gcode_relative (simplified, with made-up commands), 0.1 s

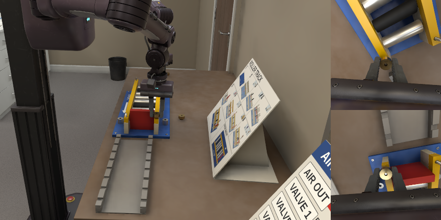R 387 -137 79, 0 0 -100, -99 10 0, 24. L 387 258 79, 0 0 -100, -85 52 0, 24. Base. Camera 415 -1182 573, 0 91 -42, 100 1 3

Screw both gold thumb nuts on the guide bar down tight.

T1 G91 G1 X0.0 Y0.0 Z0.0 A0.0 B0.0 C-1.4 S39.4
T2 G91 G1 X0.0 Y0.0 Z0.0 A0.0 B0.0 C-1.4 S39.4
